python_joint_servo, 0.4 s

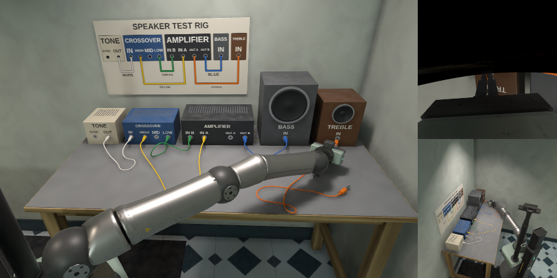R joints 6 79 -6 25 94 24 86, 981 -29 839, 93 27 -24, -28 96 0, 3. Torso joints 362. Base. Camera 46 -519 1431, 50 71 -49, 81 -59 -3
arm.servo_j([0.100, 1.387, -0.102, 0.435, 1.640, 0.411, 1.502])
arm.gripper.move(0.003)
torso.move(0.362)
base.move(0.000, 0.000, 0.000)

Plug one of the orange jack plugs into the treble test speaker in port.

arm.servo_j([0.096, 1.391, 0.018, 0.453, 1.850, 0.246, 1.220])
arm.gripper.move(0.000)
